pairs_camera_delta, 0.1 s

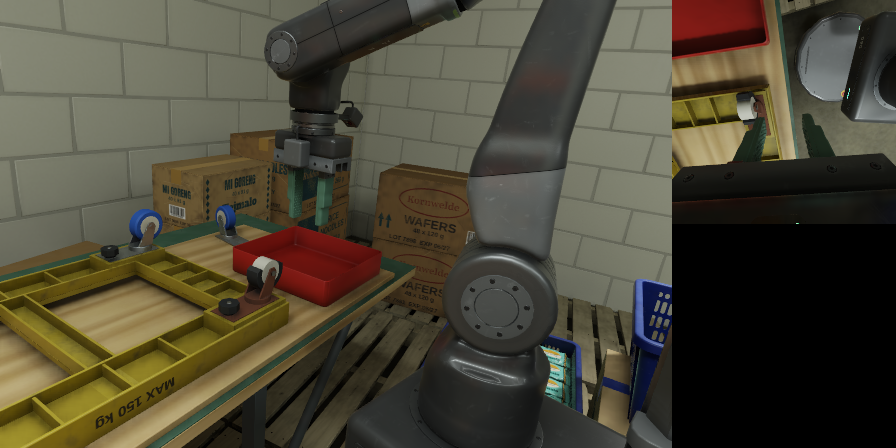R -42 -16 676, -8 95 30, 80 24 -55, 42. Base. Camera 413, 8 -95 -30

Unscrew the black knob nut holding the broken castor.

position x=-53 y=+13 z=-14 rotation rx=-1.1 ry=+8.0 rz=+2.8 | base forward=+0 left=+0 turn_left=+0.0
